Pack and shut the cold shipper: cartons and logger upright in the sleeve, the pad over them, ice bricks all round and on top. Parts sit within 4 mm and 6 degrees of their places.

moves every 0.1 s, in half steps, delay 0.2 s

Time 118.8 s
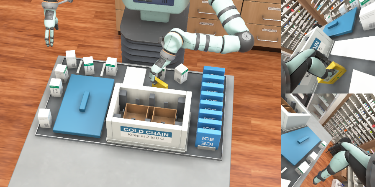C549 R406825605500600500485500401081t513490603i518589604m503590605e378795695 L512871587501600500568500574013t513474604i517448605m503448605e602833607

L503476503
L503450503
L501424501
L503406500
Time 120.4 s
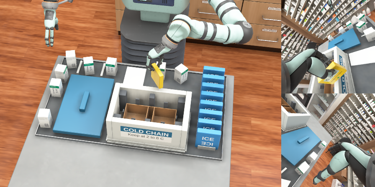C549 R406825605500600500485500401081t513490603i518589604m503590605e378796695 L509832566500600494594502534013t513474604i517449606m503448605e595815599

L493494450493534498500
L493494450494534500500
L494496452494534500500
L495500453493534498500
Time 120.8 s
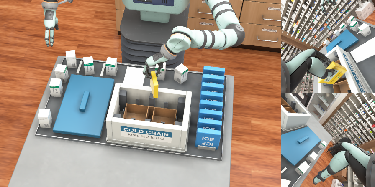C549 R406825605500600500485500401081t513490603i518589604m503590605e378796695 L507831554499600491600502509013t513474604i517449606m503448605e586816597

L495522459493530498500
L496546469494524500500
L501550483496514498500
L503538494
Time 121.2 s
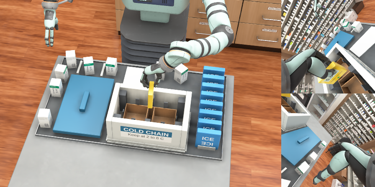C549 R406826605500600500485500401081t513490603i518589604m503590605e378796695 L505837545497599488599501486013t513474604i517449606m503448605e575817595

L504520502
hold
L503496503
hold
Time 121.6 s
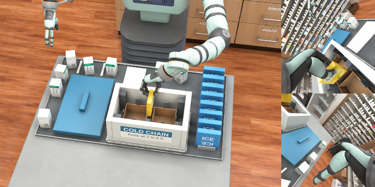C549 R406825605500600500485500401081t513490603i518589604m503590605e378796695 L505843544498599487599500484013t513474604i517449606m503448605e575820595

hold
hold
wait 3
L503500503497500503500
L504506502493500504500
